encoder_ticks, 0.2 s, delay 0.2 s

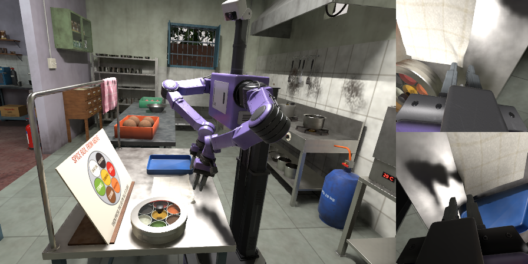R joints 88 -4 54 118 -97 -85 77, 251 27 70, 25 -4 -97, 95 -16 26, 20. L joints 78 72 49 142 -133 -72 11, 283 219 70, 25 -4 -97, -95 16 -25, 20. Torso joints 843. Base. Camera 534 1031 573, -27 -92 -28, -96 26 6
3045,2002,2657,3396,942,1082,2927,20,2936,2865,2609,3663,533,1229,2172,20,843,0,0,2048

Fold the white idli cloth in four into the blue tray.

3050,2042,2670,3392,937,1110,2816,20,2934,2863,2619,3672,557,1208,2234,20,843,0,0,2048
